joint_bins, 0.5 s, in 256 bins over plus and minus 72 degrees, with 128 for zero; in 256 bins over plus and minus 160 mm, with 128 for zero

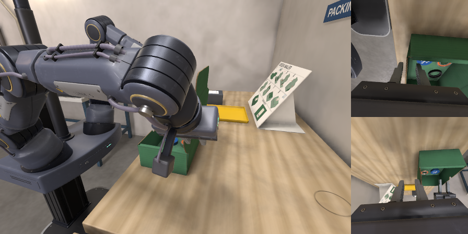R joints -1 53 -20 34 39 95 81, 652 -169 164, 5 68 -73, -100 1 -6, 25. L joints -53 42 -61 98 45 66 67, 463 71 67, 0 -42 -91, 100 -1 0, 30. Torso joints 430. Base. Camera 719 -500 359, -30 87 -38, 95 32 -2

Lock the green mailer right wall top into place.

128 116 136 161 139 118 120 140 128 128 128 128 128 128 128 0 128 128 128 128
